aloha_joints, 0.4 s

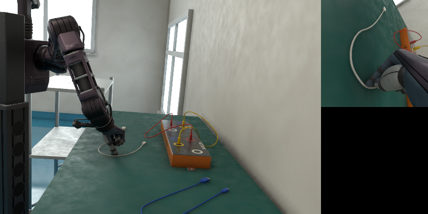R joints 58 144 -140 94 26 44 19, -75 -525 10, 3 -26 -96, 99 10 0, 0, tips 7 41 103, 16 33 102, 6 38 53, -9 37 47, -19 35 43. Torso joints 586. Base. Camera -920 -978 376, 92 33 -20, 35 -93 9
[1.013, 2.517, -2.444, 1.644, 0.454, 0.761, 0.327, 0.00, 0.007, 0.041, 0.103, 0.016, 0.033, 0.102, 0.006, 0.038, 0.053, -0.009, 0.037, 0.047, -0.019, 0.035, 0.043, 0.586, 0.000, 0.000, 0.000]

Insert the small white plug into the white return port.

[1.070, 2.497, -2.520, 1.462, 0.431, 0.890, 0.359, 0.00, 0.014, 0.052, 0.099, 0.018, 0.025, 0.098, 0.006, 0.038, 0.053, -0.009, 0.036, 0.047, -0.018, 0.035, 0.043, 0.585, 0.000, 0.000, 0.000]
